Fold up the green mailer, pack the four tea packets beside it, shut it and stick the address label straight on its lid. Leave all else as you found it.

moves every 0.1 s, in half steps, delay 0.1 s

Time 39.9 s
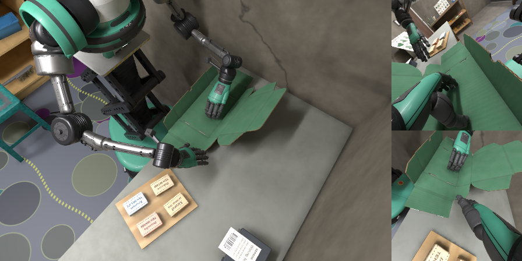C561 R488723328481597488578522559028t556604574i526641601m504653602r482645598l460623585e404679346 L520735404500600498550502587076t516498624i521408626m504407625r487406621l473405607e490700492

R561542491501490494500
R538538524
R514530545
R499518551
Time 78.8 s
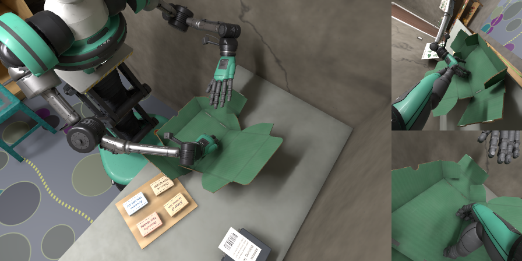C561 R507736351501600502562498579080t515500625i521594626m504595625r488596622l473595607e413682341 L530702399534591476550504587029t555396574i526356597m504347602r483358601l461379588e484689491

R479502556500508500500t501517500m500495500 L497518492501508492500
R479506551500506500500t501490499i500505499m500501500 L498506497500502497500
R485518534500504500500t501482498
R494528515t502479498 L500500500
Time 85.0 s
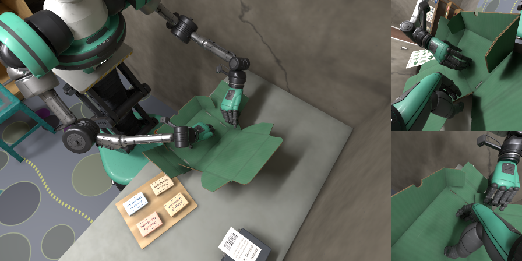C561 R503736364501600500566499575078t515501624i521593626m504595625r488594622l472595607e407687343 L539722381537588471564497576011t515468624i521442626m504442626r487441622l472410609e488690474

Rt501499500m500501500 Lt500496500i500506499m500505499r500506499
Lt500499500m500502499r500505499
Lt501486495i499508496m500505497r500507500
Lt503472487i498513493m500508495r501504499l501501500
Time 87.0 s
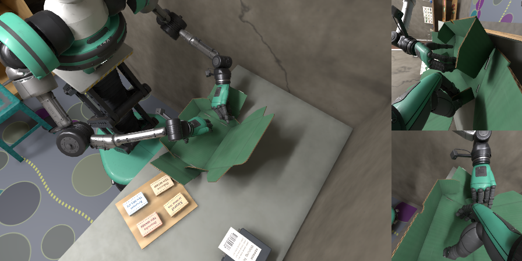C561 R499727367503600503573496568081t516499624i521594626m504594626r488595622l473595607e400689341 L534723384556570455564498577000t516461623i521449625m504449625r487452621l472412610e475696488

R444474519508504491500t500505500i500497500r500496500
R446476521508504491500t500504500i500496500m500495500r500495500l500496501
R446476521508504494500t500501500i500496500m500495501r500496500l500497501
R447476523508504494500t500504500m500495501r500495500l500495500
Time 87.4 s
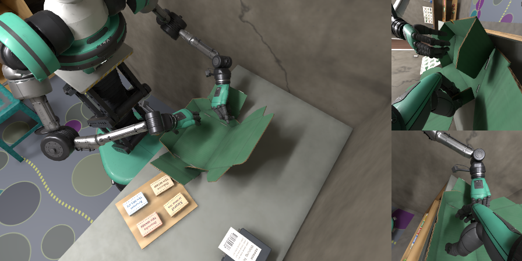C561 R488720372510599508576487564068t515507625i521590626m504591625r488589622l473590609e386692339 L534723384556570455564498577000t516461623i522449625m504449625r487453621l471412610e475696488

R450480530507502492500i500496500m500495500r500495500
R454486545506502495500i500496500m500495500r500495500l500496500
R462494566503502498500t500503500i500496500m500495500r500495500l500497500
R471500587t500504500i500496500m500495500r500495500l500495500 L500502500
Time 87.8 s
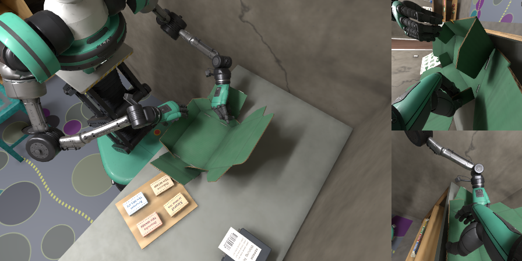C561 R477716379515598512576480561059t515510625i521585626m504584625r488583622l473585609e374694339 L534723384556570455564498577000t516461623i522449625m504449625r487453621l471412610e475696488

R474506602i500495500m500495500r500495500l500495500
R477510605t500504500i500495500m500495500r500495500l500495500 Lt501472485r502505498
R489524588t500504500i500495500m500495500r500495500l500496500
R505540569t500504500i500495500m500495500r500495500l500495500
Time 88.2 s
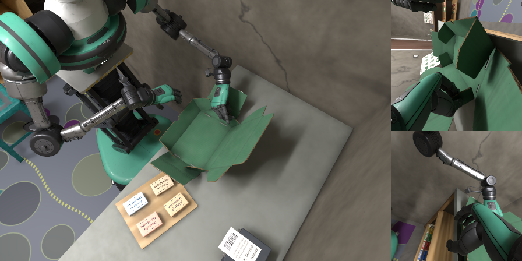C561 R471717400516598512576480561050t515514625i521579626m504578625r488577622l473579609e373699346 L534723384556570456564498577000t516461623i522449625m504449625r487452621l471412610e475696488

R517556550t500504500i500495500m500495500
R527564535t500504500i500494500m499495500r500496500l500496500 L500502500
R532558519t500505500l500498500
R536544505502500499500t500505500m500498500
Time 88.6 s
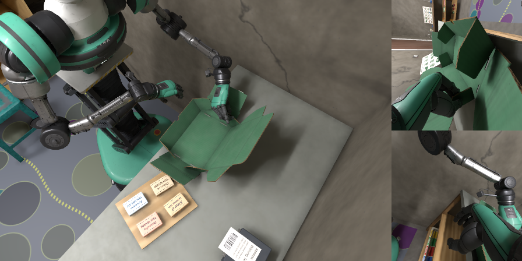C561 R474728412516598512576480561039t515519625i521573626m504572626r488572622l473574609e376702354 L534723384556570455564498577000t516461623i522449625m504449625r488452622l472412610e475696488

R537526489t500507499i500496499m500497499
R536510481t500502500i500499500m501500500
R535500476
R532500476m500501500
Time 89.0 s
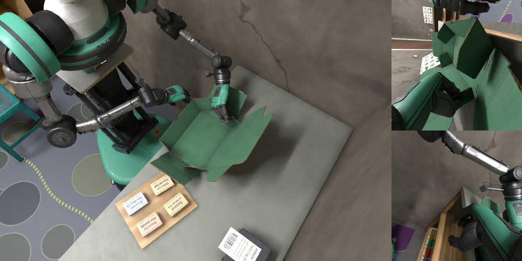C561 R482734410516598513576479561029t516525624i521568625m504569625r488570622l473573609e381702355 L534723384556570455564498577000t516461623i522449625m504449625r488452622l472412610e475696488

R532502476i500501500 Lt500472486i497520490r501506497
R530500477
R521500484
hold
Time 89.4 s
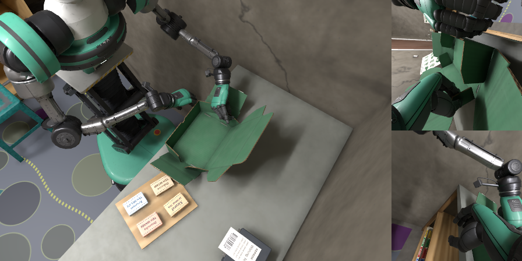C561 R489734406516598513576479561031t515524625i521570625m504570625r488570622l473573609e386701354 L534723384556570455564498577000t516461623i522449625m504449625r488452621l472412610e475696488

hold
Rl499500500
Rl498500500 L498502501497498500500
R505500496 L494504502492492493500
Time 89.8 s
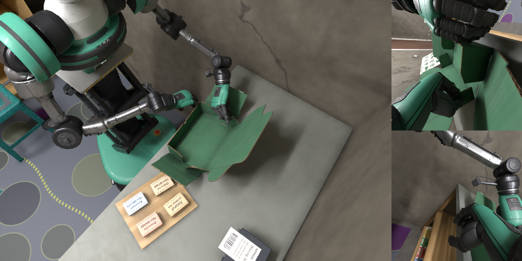C561 R490734405516598513576479561031t515524625i521570625m504570625r488570622l473573609e387701354 L534723384556570455564498577000t516461623i522449625m504449625r488453621l472412610e475696488

R509500496l498500500 L488508504489486486500
R509500496 L485510506487484482500
R506500495l499500500 L483512508484484479500
L482512506482488476500
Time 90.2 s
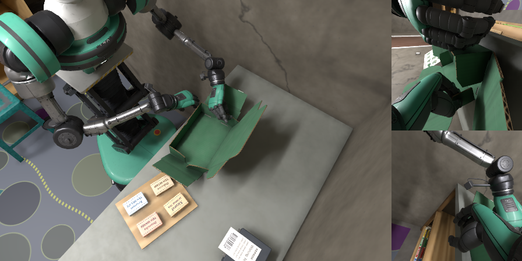C561 R491734404517598513576479561031t515524625i521570625m504570625r488570622l472572609e388701354 L533724385565561456557499582000t516461623i522449625m504449625r488452621l472412610e468699491

L480514507482492476500
L483512508485496476500
L486510505487500480500
Rl499501500 L492508503489500486500
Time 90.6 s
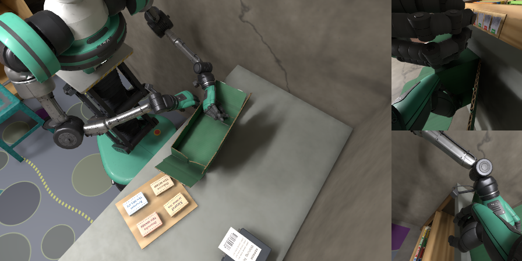C561 R491734404517598513576479561031t515524625i521570625m504570625r488570622l473572609e388700354 L530726386578543454551499586000t516461623i522449625m504449625r488452621l472412610e459700497

L495506504492500489500e501494514
L497506502
hold
Lt499473487r501506496
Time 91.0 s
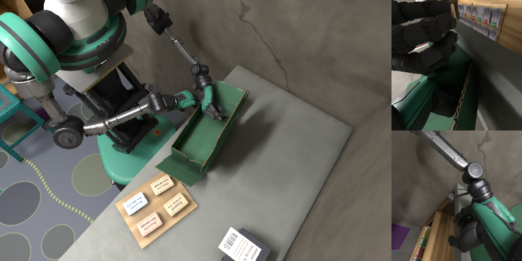C561 R491734404517598513576479561031t515524625i521570625m504570625r488570622l473572609e388701354 L529726387581535452551500586000t516461623i522449625m504449625r488453621l472412610e458699499

hold
hold
hold
Rl498500500 Li497520489r501504498
L496506501498502497500
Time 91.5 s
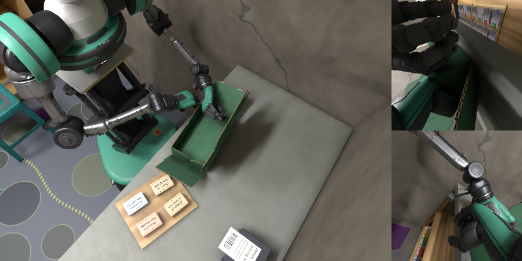C561 R491734404516598513576479561031t515524625i521570625m504570625r488570622l473573609e388701353 L530726387580536453551500586000t516461623i522449625m504449625r488453620l472412610e458700498

hold
hold
hold
R483488498
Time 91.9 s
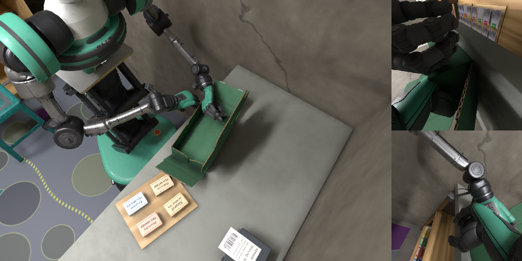C561 R491734404516598513576479561031t515524625i521570625m504570625r488570622l473573609e388701353 L530727387580537453551500586000t516461623i521449625m504449625r488453621l472412610e457700498

R468470494
R467444490
R474424482l501500500
R478418461e491488472
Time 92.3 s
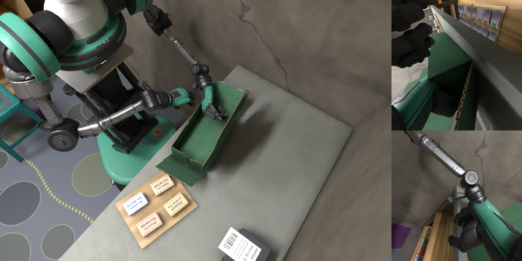C561 R485725402517598513576479561031t515524625i521570625m504570625r488570622l471573609e384700351 L529727387580537453551500586000t516461623i521449625m504449625r488453621l472412610e458700498

R476426438500502500500
R474448417499504498500
R474468402500504497500
R476480395500506497500
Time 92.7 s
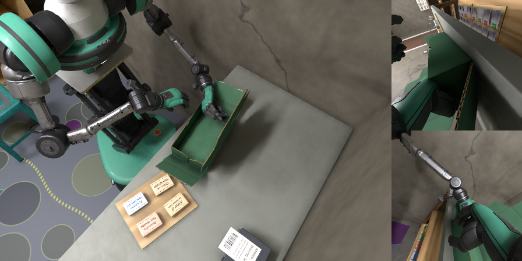C561 R480712387518598512577478559031t515524625i521570625m504570625r488570622l472573609e380696343 L530727387580537453551500586000t516461623i521449625m504449625r488453621l472412610e458700498

R476482395499506496500
R476480395499506496500
R476480395499506496500
R476480395
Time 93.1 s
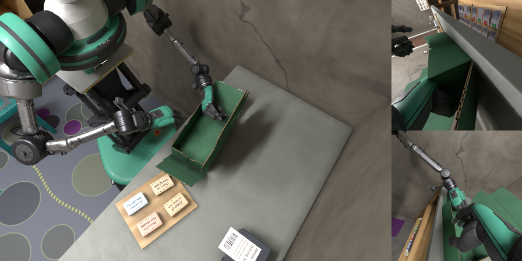C561 R475707364522597511579475556031t515524625i521570625m504570625r488570622l472573609e368690334 L529727387580537453551500586000t516461623i521449625m504449625r488453621l472412610e458700498

R473482395499504498500
R475482394499508496500
R476486395499510496500e466480491 Lt498473487r500504498
R479496396499516496500e468486497
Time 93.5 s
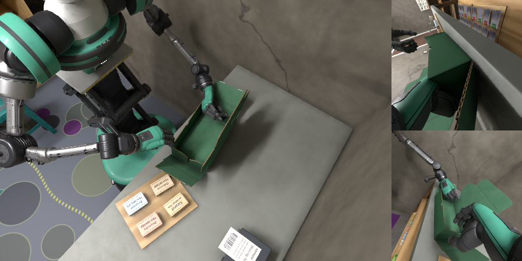C561 R469703341526596510581473552031t515524625i521570625m504570625r488570622l472573609e359683328 L529727387580537453551500586000t516461623i521449625m504449625r488453621l472412610e458700498

R482506396501526494500
R484516396501534492500
R485520401500536493500
R487520420501530494500
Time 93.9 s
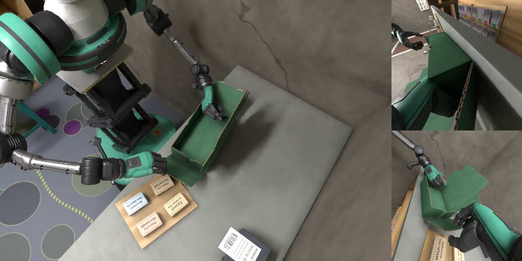C561 R465705318532595504588468535031t515524625i521570625m504570625r488570622l472573609e352680329 L529727387580537453551500586000t515461623i521449625m504449625r488453620l472412610e458700498

R491514442499524496500
R496508468
R500504490500504500500
hold
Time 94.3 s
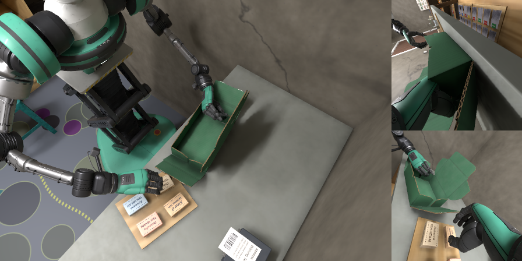C561 R463708307535594500591466522031t515524625i521570625m504570625r488570622l472573609e348680330 L529727387580537453551500586000t515461623i521449625m504449625r488453620l472412610e458700498

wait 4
R501498502
hold
hold
hold
R508524501499500498500
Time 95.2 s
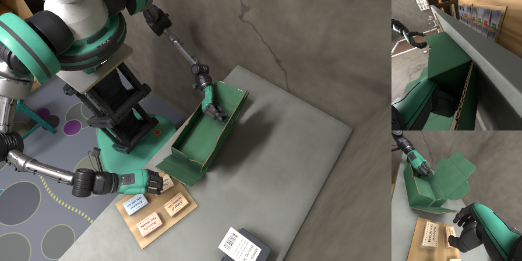C561 R463707307535594500591466522031t515524625i521570625m504570625r488570622l472573609e348680330 L529727387580537453551500586000t515461623i521449625m504449625r488453620l472412610e458700498

R517550502500498497500
R525572506501496494500
R531574511500492493500t500497500i500502500m500503500r500503500l500502500
R545546526496482488500
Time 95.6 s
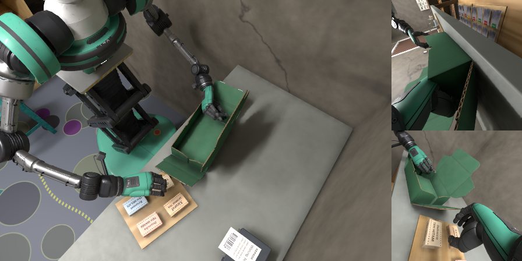C561 R466717308537593501590464523031t515524625i521570625m504570625r488570622l472573609e352685333 L529727387580537453551500586000t515461623i521449625m504449625r488453620l472412610e458700498

R556508538494472485500i500502500
R552486539492472483500t500496500i500504500m500504500r500504500l500504500 Lt497473487i498521489
R539478531494476485500t500498500i500503500m500502500r500502500l500502500
R531478524495480486500t500494500i500506500m500505500r500506500l500506500
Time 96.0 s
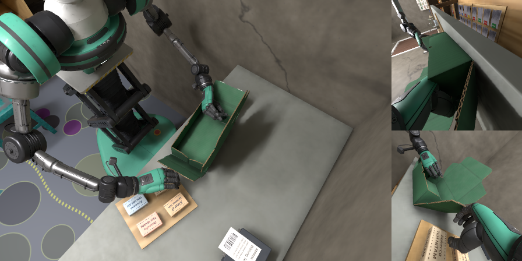C561 R477721315546589504581456539037t515521625i521573625m504573625r488574622l472575609e362690335 L529727387580537453551500586000t515461623i521449625m504449625r487453620l472412610e457700498

R527482519495480486500t500498500i500502500m500501500r500501500l500502500
R526486518495480484500t500493500i500506500m500506500r500506500l500507500
R526490518495482484500t500498500i500501500m500502500r500501500l500501500
R528490517496482485500t500493500i500506500m500507500r500507500l500506500
